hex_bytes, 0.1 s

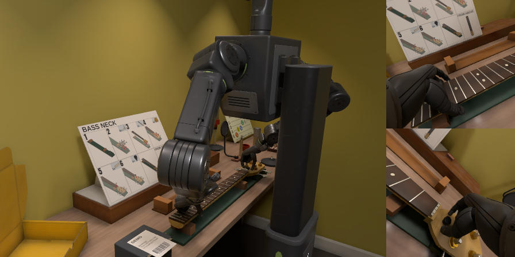R 271 512 1344, 0 100 1, -84 0 55, 16, tips 13 19 105, 13 60 105, 5 36 62, -8 34 55, -18 33 50. L 6 520 941, 24 90 37, 84 0 -55, 43, tips 12 -2 105, 12 -77 106, 5 -38 53, -8 -36 48, -19 -35 43. Base. Camera 525, 1 24 97, 100 -3 0

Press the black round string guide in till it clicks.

800800800800800800CBD8008008008008008008008008008008008008008008008008008008008008006378008008008008008008008008008008028157FF806811800800800
